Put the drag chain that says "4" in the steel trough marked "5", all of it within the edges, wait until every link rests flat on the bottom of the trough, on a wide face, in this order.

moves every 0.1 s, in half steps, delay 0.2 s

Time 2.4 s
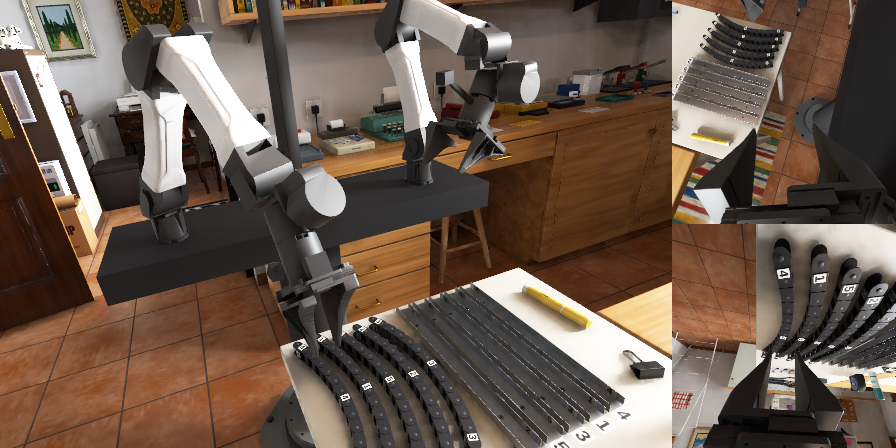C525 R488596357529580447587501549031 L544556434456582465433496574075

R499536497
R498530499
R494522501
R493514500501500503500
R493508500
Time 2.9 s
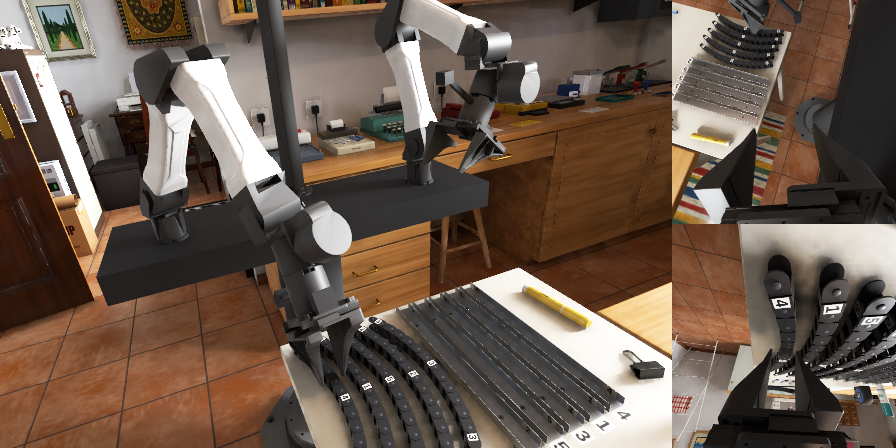C525 R489606356528580447587501549031 L544556434456582465433496574075

hold
hold
R494508498501500503469
hold
hold
hold
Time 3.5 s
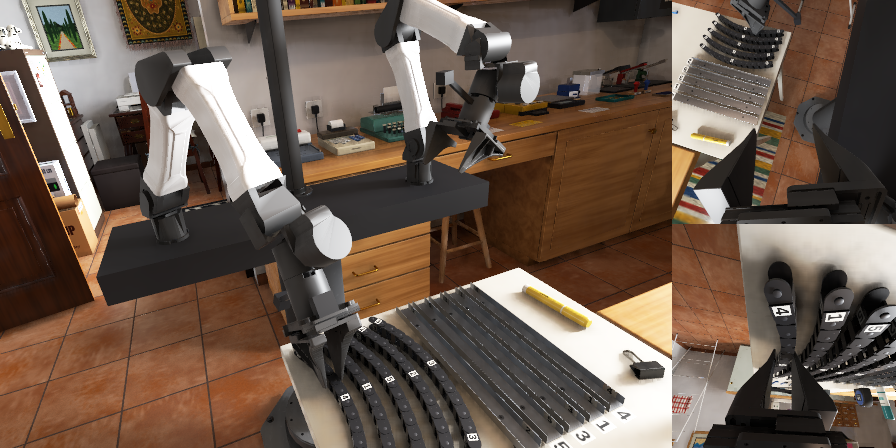C525 R489607356528580447587502549014 L544556434456582465433496574075

R497494501 L499500497497504498500
R498472503497496501500 L499498490492510497500
R496444499494488501500 L497498483484518494497
R498416496488480499500 L495496475478526493500
R509408501484472499500 L493494471473530490500
R515424510481466497500 L494494470473532490500
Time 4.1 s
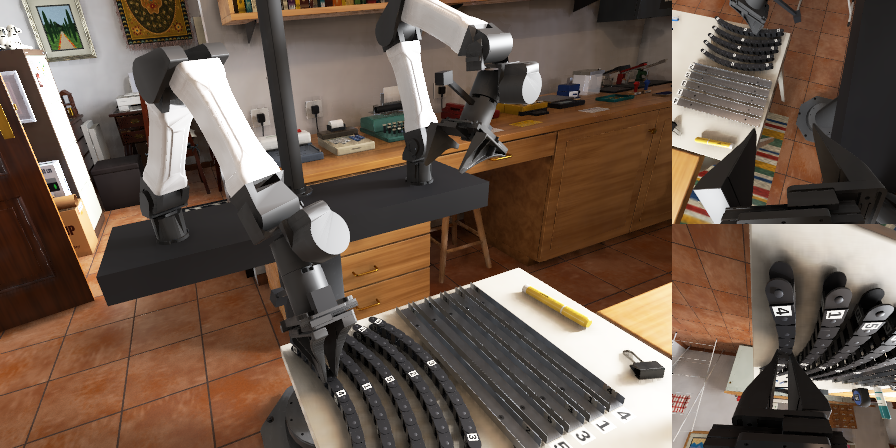C525 R488604357529580447586503552014 L544556433455582464437500578072

R516446516479464498500 L491494470473534490496
R521462523481462499500 L491494470473534490500
R523466523481462499500 L493494471472534488500
R526466522479460498500 L496494471472534488500
R526466522478460497500 L497494472471534490496
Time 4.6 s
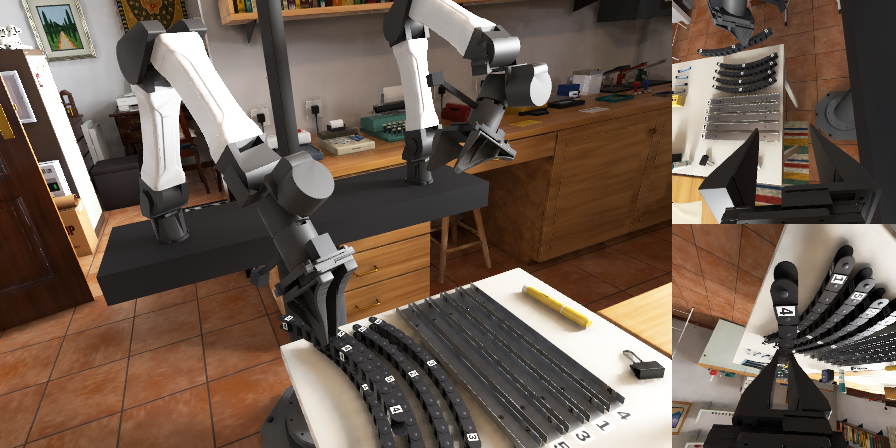C525 R491590359543573447569512571014 L542555426452578459460522589068

R527468520476462496500 L494494472472532491500
R527470520479462496500 L493494474473532490500
R527472520479462496500 L493494471473534490500
R526470522478460497500 L492494468472534488496
R525470524478460497500 L492496468471534490500
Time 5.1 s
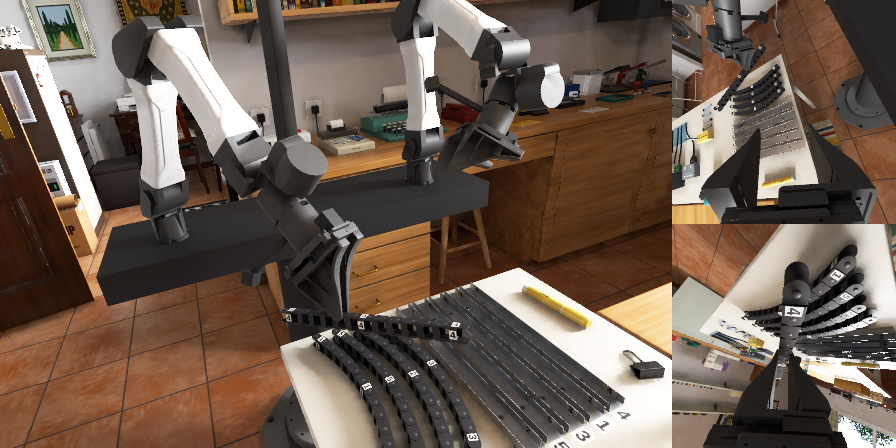C525 R496584365559565452544524587014 L541554420447573456486544589064

R525470524478460497500 L491496470472534491500
R525472524479462496500 L493494471473534490500
R524472525479462496500 L493494471472534488496
R524470525479462496500 L493494474473532490500
R522470524478460497500 L492496473473532490500
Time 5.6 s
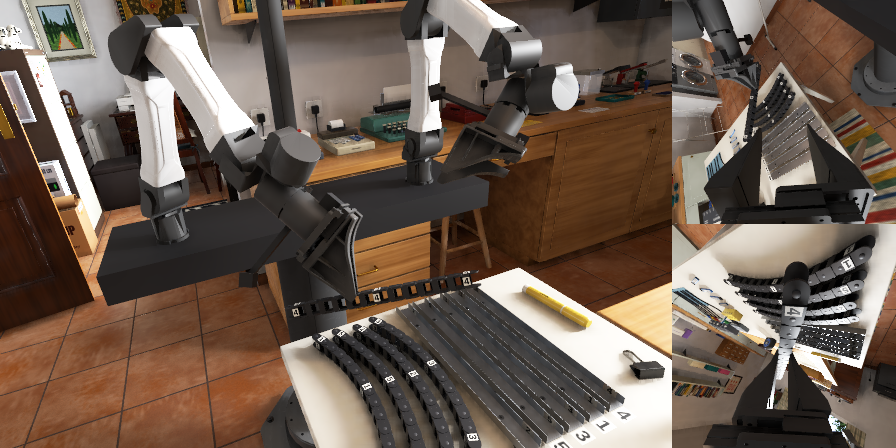C525 R501580371572559464515538591014 L539553414441568456514562577060

R523472523478460497500 L493496471473534490500
R523474523479462496500 L493496471472534491497
R522474524479462496500 L493496471472534491500
R522474524479460496500 L491496475473534490500
R523474523478460497500 L491496475473534490500
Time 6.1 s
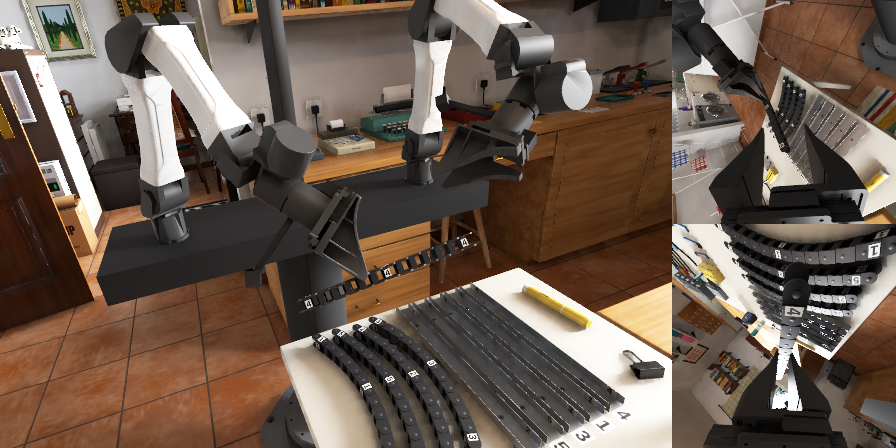C525 R505576376581554479488551585014 L538552407435564458538574555053

R524476525479460498500 L491496475473534490496
R523472523479462496500 L492496473475532491500
R523468523479462496500 L493496474475532491500
R522466524479460496500 L493498474475534491500
R522466524479460496500 L491498475472534491496
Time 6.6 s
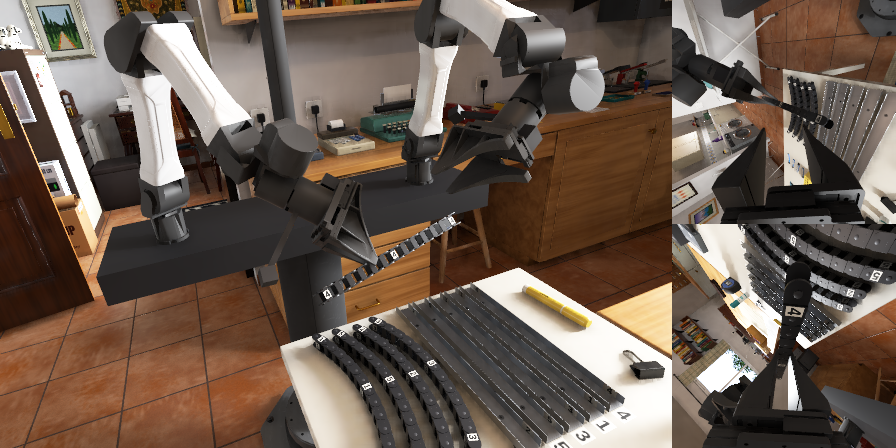C525 R509573382585553497463563569014 L536552401430561463556579525049

R524468525479460496500 L491498475472534491500
R522472522479464496500 L491498475473534490500
R518476517483470496500 L491498475473534490500
R514482512489480498500 L488500475473534490497
R512490508495488497500 L486504478475532491500
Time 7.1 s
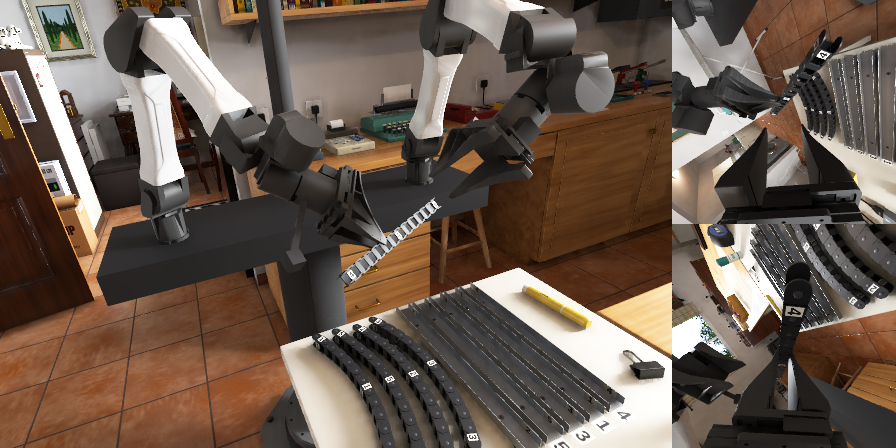C525 R513569388583553515446572544014 L534551396426560469565576492045

L478516486477530492500
L469534499481524492500
L466542508488516497500
R504494501 L468544515
L480528513498504499497
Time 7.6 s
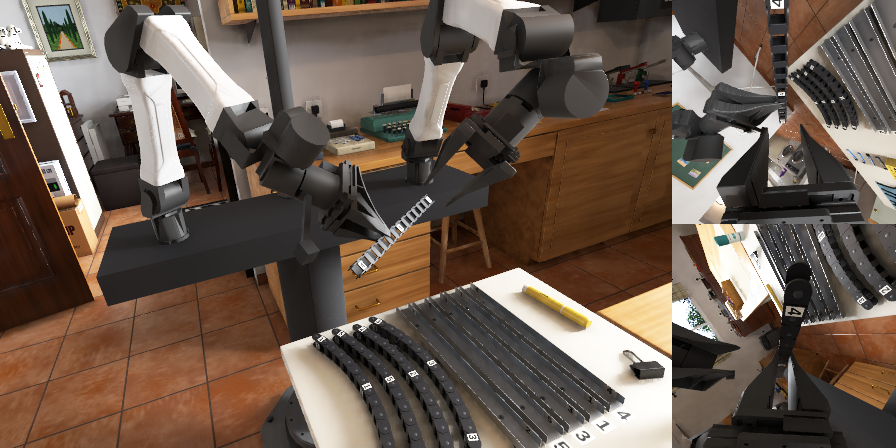C525 R514567389582553520443574536014 L530553392424560476565566461042

L488510507498502499497
L494498501497500498497
hold
hold
L499498502500500500500
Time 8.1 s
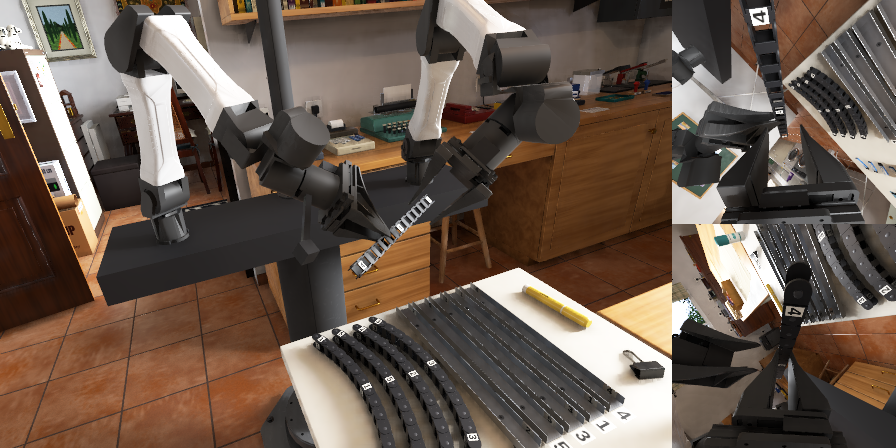C525 R514567389582553520443574536014 L526560394423560477563565458042

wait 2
L489502498501500503500
L480508494502500504497
L468516493503500507500
L462524496506502506500
L467528502
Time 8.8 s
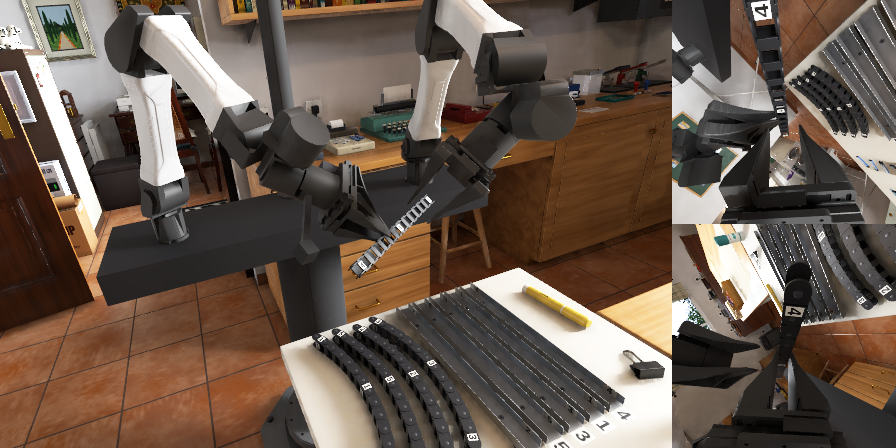C525 R514567389582553520443574536014 L524560393423560477563565458036

L478528507505500503500
L487526508
L491522506503500502500
L493510503
L496504502
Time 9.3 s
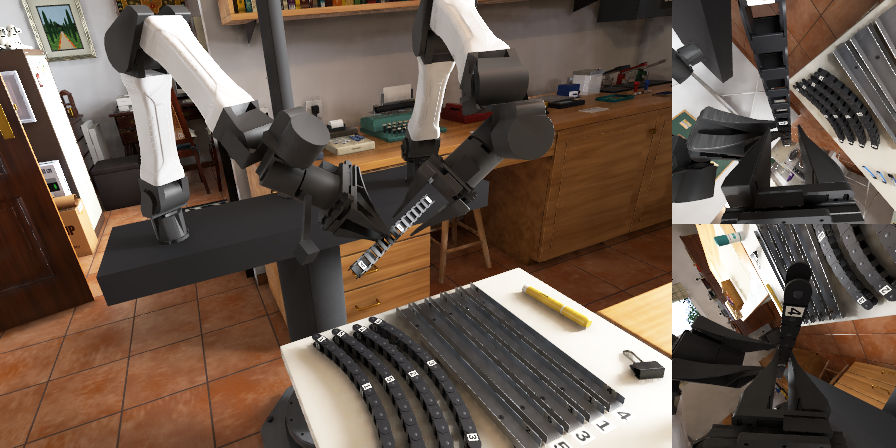C525 R514567389582553520443574536014 L518565393421558479561568459036

hold
hold
hold
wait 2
L496496502499500502496
L493492503499500502491
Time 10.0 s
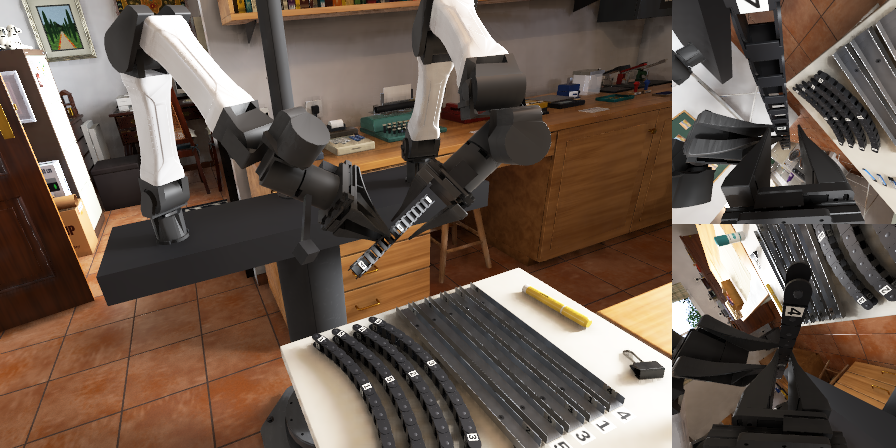C525 R514567389582553520443574536014 L518566393421558479561568459036

hold
L496492502
L497494501497500501500
L496494502497502501473
hold
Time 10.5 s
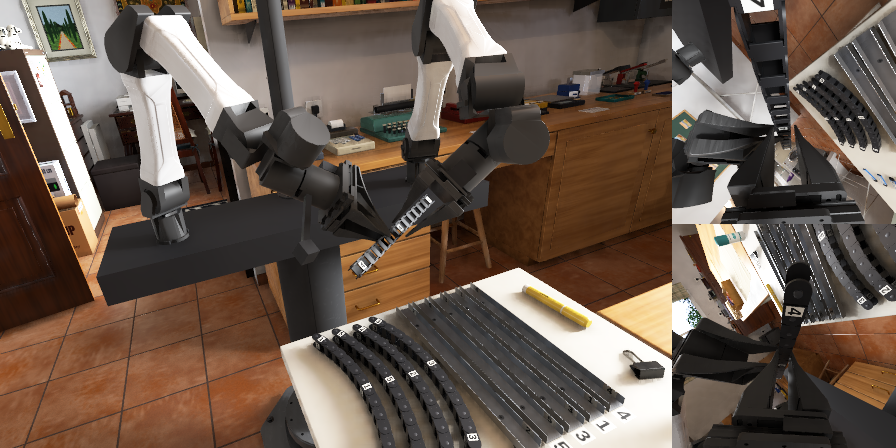C525 R514567389582553520443574536014 L518566393421558478561568459027

hold
L497494501
hold
hold
R504494501498498499518
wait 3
R499490504
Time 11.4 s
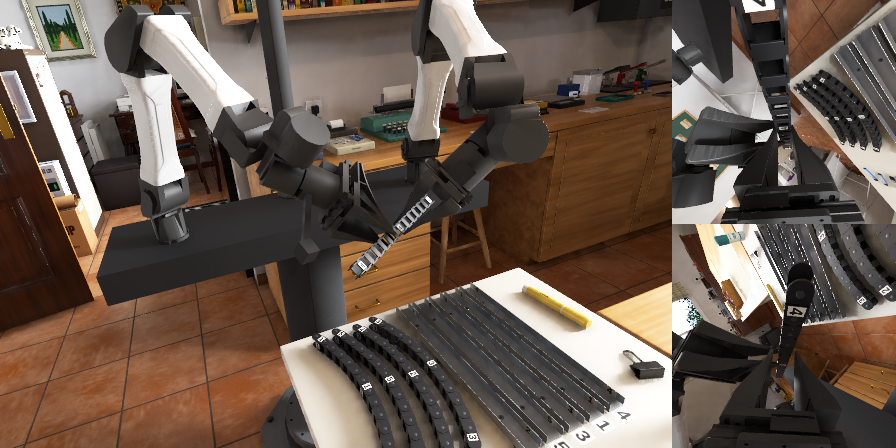C525 R514567389582553520443574536032 L518566394421557478561568459019

R491482511
R476468518
R463456526
R460454531 L502498497499496497500
R466464530 L507504490498490492500
R476480522 L511512481497482486500
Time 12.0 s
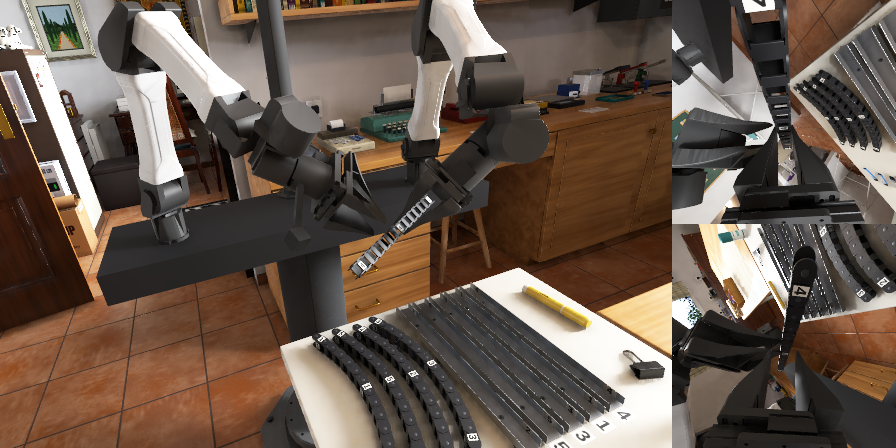C525 R510562391583553520444575536032 L518566394421557478561568459019

R485492512502500501500 L520516470497474479500
L526520464496470473500
L527522463494468472500
L528522466494466472500
L528520466496466473500
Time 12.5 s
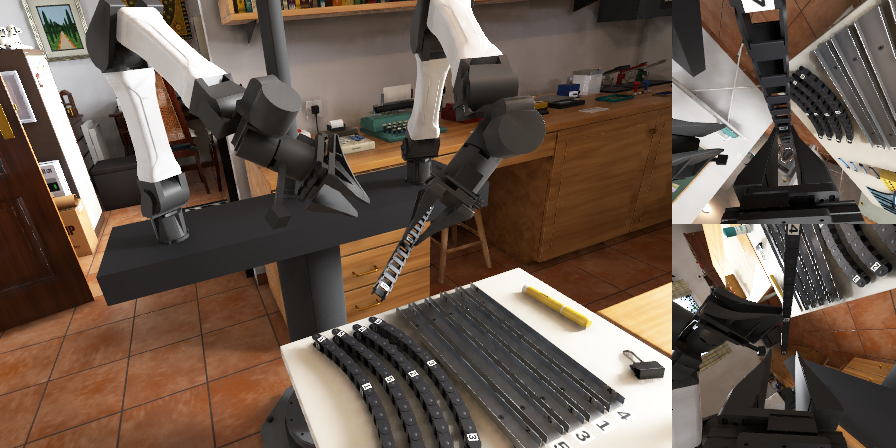C525 R506557395583553520444575535032 L521570388434567467575558469019

L527520463494466472500
L527520460494466472500
L527520460494466472500
L530524462494466472500
L532530463497466472500
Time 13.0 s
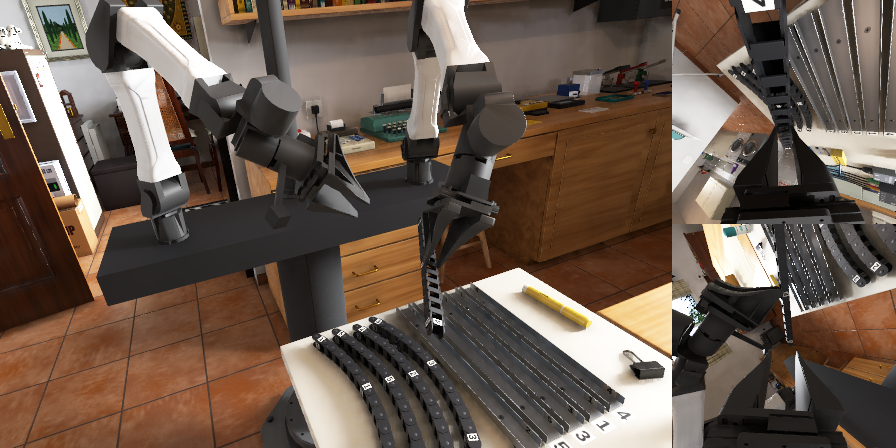C525 R506557395583553520444575535032 L528577380463578450592538491019

L533532464497466472500
L532530463497466472500
L528526461496466471500
L524530461495468475500
L520542463494472479500
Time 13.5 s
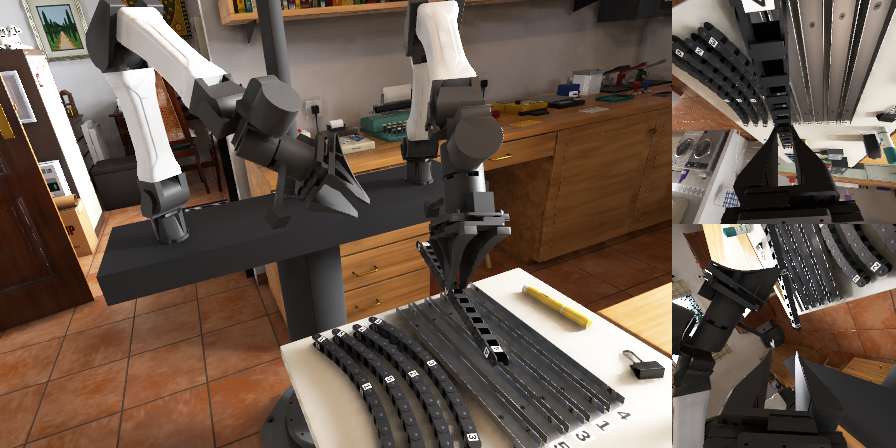C525 R506557395583553520444575535032 L536584373497582443597515517019

L514550471496480485500
L507548483
L501532491
L500514493
hold
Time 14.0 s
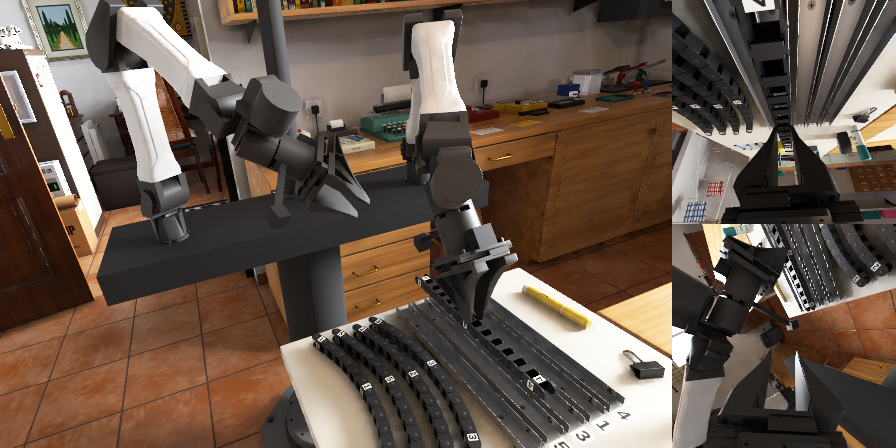C525 R506557395583553520444575535032 L540594367521580443594501535019

hold
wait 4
L502514501501500498500
L504524505
L501532506
L501532503499502497500
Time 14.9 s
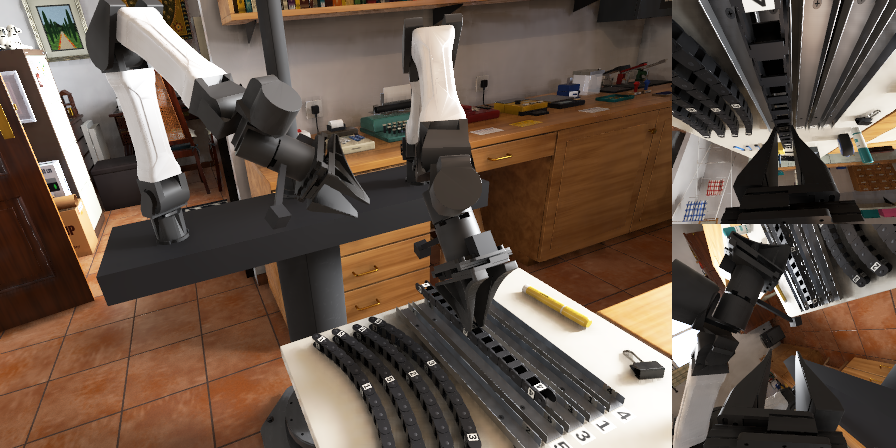C525 R506557395583553520444575535032 L541596366521579443594501535019

L501526498
L502518497
hold
hold
L503504499
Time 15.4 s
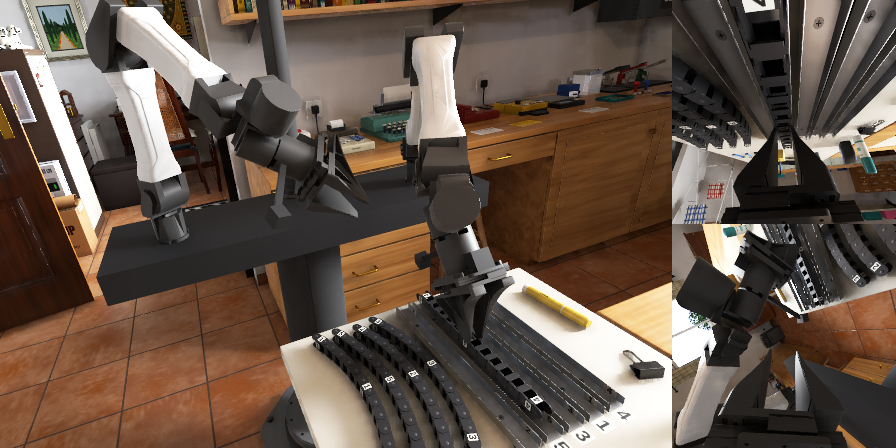C525 R506557395583553520444575535032 L541602367521579443594500534019

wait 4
L502510501503498499500
L502516504504498498500
L498518499
L502514494498500499500
L501510491496500499500
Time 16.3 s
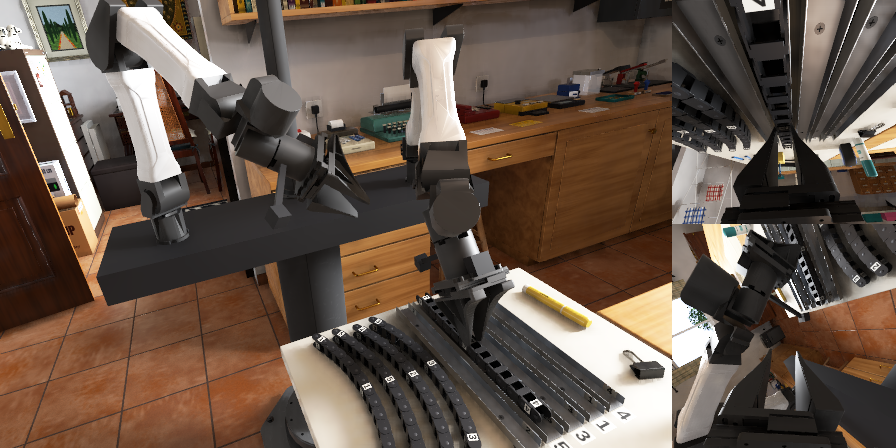C525 R506557395583553520444575535032 L541604367521580444594499535019

L497506491
L499504494
hold
hold
hold
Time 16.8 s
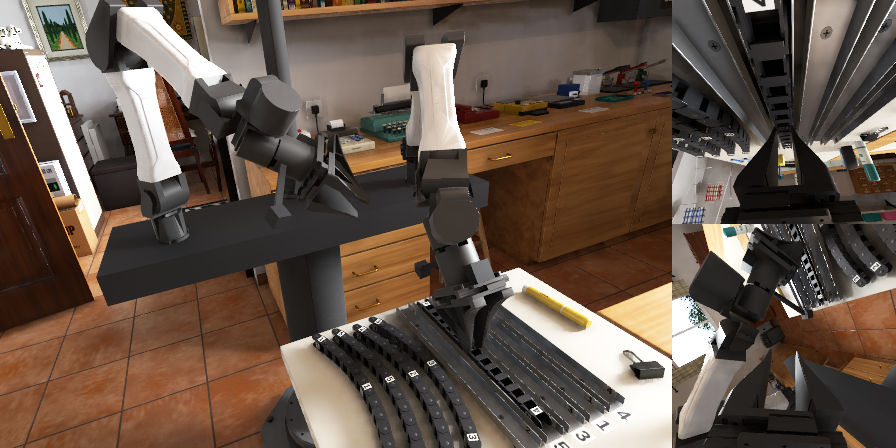C525 R506557395583553520444575535032 L541606366522580443594499535019

hold
L501504498498500499513
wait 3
L501496503
L502482501
L506460509501500498504
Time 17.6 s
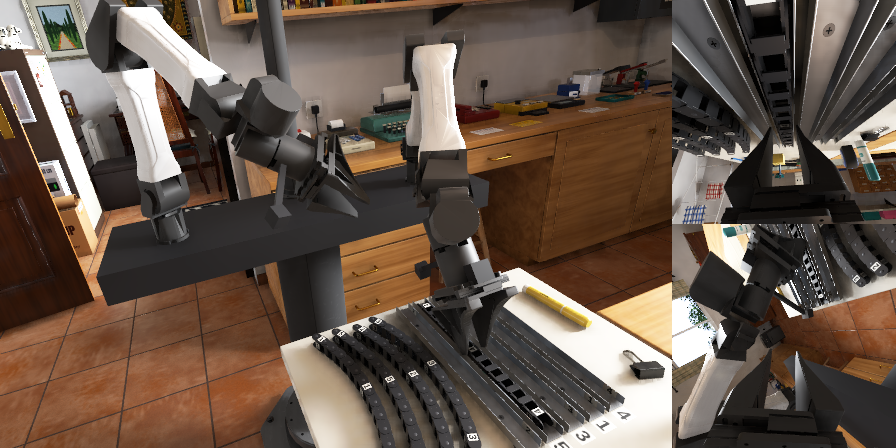C525 R506557395583553520444575535032 L541606366522579443594500535032

L506432521
L512410537498500499506
L517408557
L519422565500500500503
L516442559
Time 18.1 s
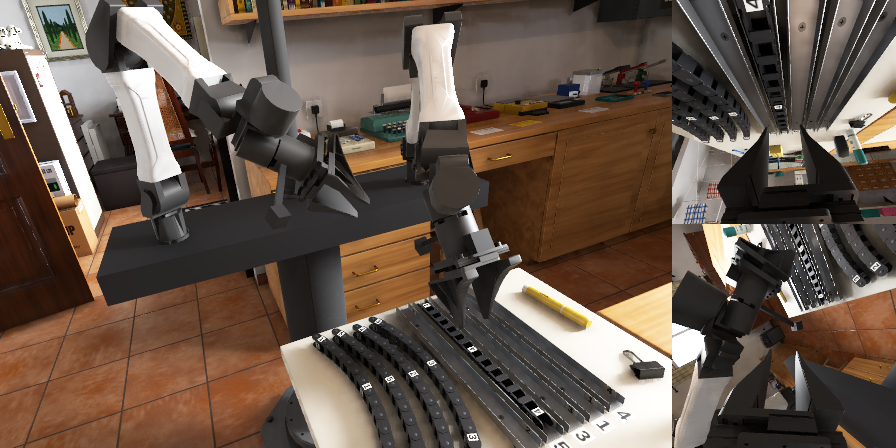C525 R506557395583553520444575535032 L543593371522579443594499535042

L510464540
L503484524
hold
hold
hold
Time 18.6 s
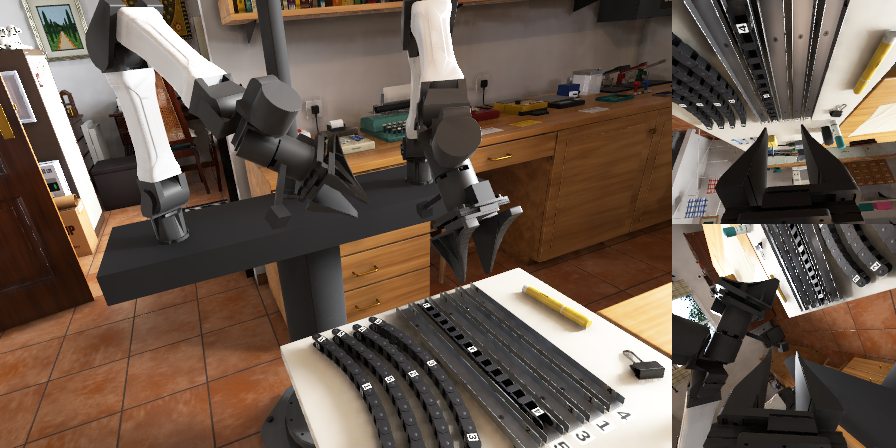C525 R506557395583553520444575535032 L545583380522579443594499535045

hold
hold
hold
hold
hold
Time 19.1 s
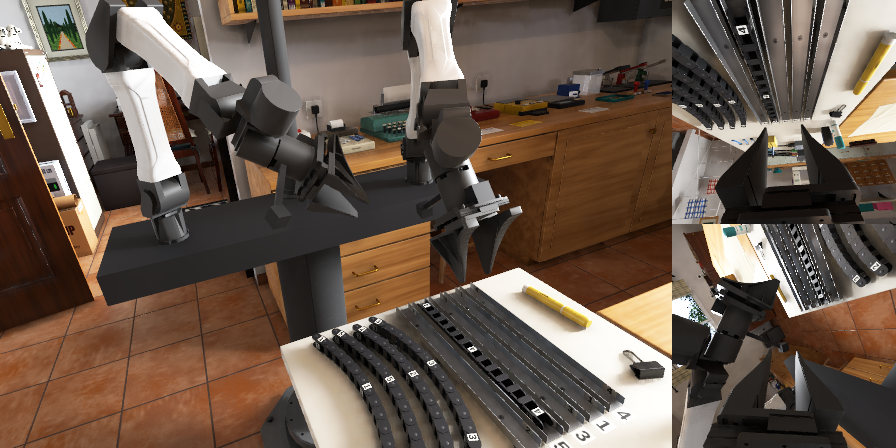C525 R506557395583553520444575535032 L545583380522579443594499535045

hold
hold
hold
hold
hold
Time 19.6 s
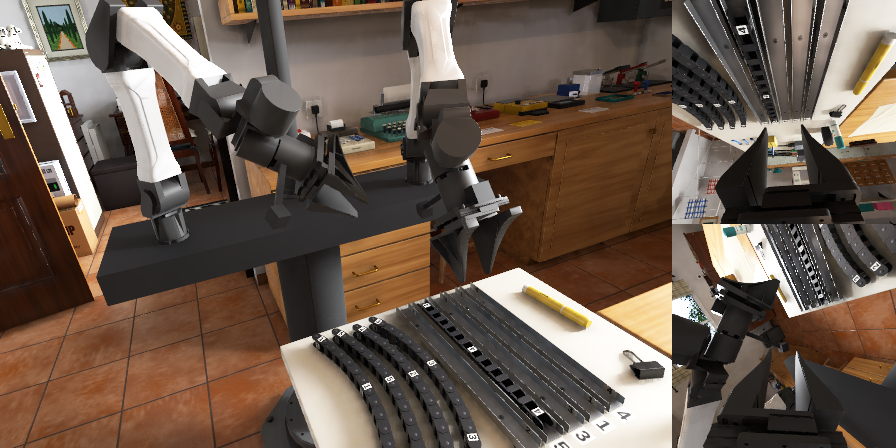C525 R506557395583553520444575535032 L545583380522579443594499535045

hold
hold
hold
hold
hold
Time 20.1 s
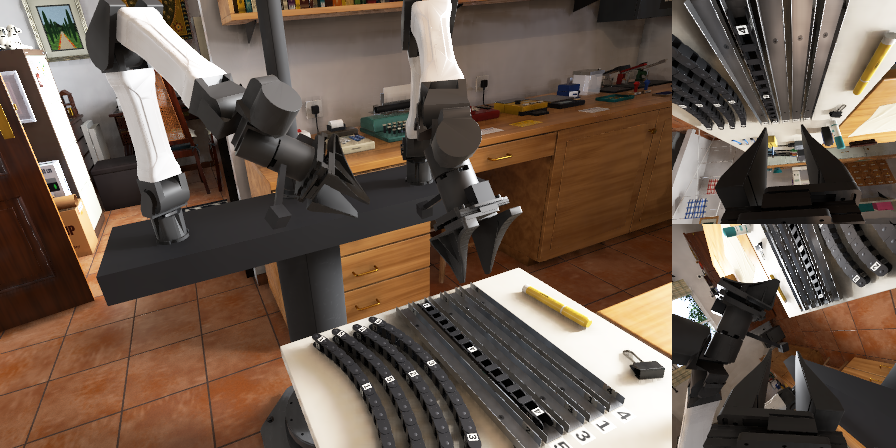C525 R506557395583553520444575535032 L545583380522579443594499535045

hold
hold
hold
hold
hold
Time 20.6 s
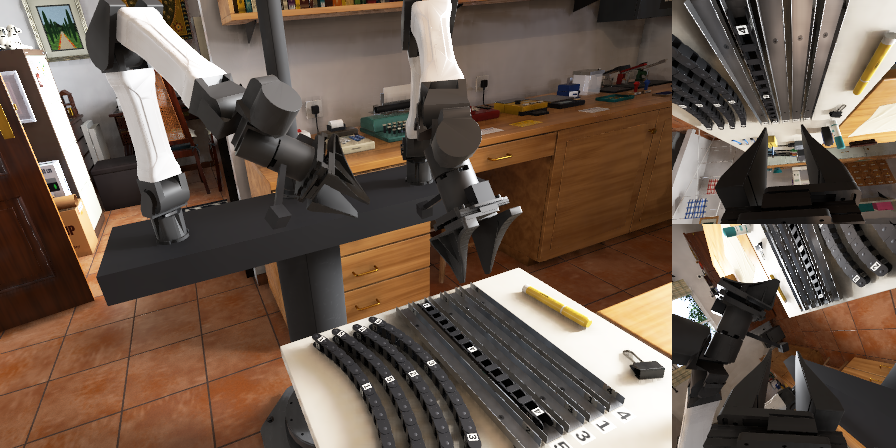C525 R506557395583553520444575535032 L545583380522579443594499535045

done
